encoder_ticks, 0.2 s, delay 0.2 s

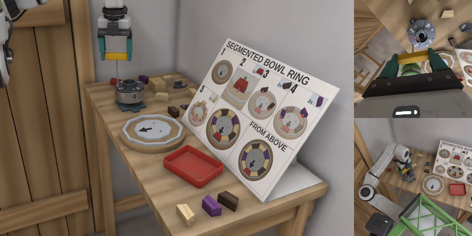R joints -17 97 79 97 -99 -99 104, 712 -253 185, 0 0 -100, -9 -100 0, 75. Torso joints 356. Base. Camera -337 -327 527, 87 -11 -48, -11 -99 4
1855,3153,2951,3155,927,919,3226,75,356,0,0,2048

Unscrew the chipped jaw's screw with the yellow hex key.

1852,3182,2981,3153,904,949,2642,65,356,0,0,2048
